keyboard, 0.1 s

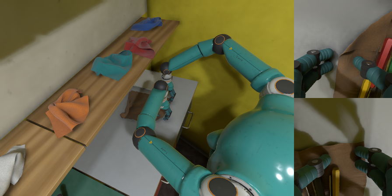R 64 821 796, 0 100 -1, 91 0 -42, 36, tips 0 -27 146, 12 26 146, -12 26 147. L 27 822 654, 1 100 3, -91 -1 42, 30, tips 0 24 146, 12 -23 146, -12 -23 147. Base. Camera 1659, -5 71 70, 100 7 0

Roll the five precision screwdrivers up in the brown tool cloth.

R> a1 w1 x9 L> a1 w1 x9
